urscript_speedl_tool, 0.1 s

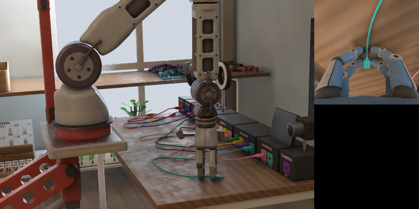R 135 512 1446, 1 100 0, 17 0 99, 17, tips 18 -16 147, 18 17 147, -18 18 147, -18 -17 147. Base. Camera 527, -1 20 98, 100 3 0

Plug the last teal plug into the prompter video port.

speedl(in_tool([0.000, 0.003, 0.003, 0.00, 0.00, 0.00]), a=5)
rq_move(243)
set_thumb([0.000, 0.013, 0.000])
set_index([0.000, -0.013, -0.001])
set_middle([0.000, 0.011, 0.001])
set_ring([0.000, -0.013, 0.001])
set_base([0.000, 0.000, 0.00])
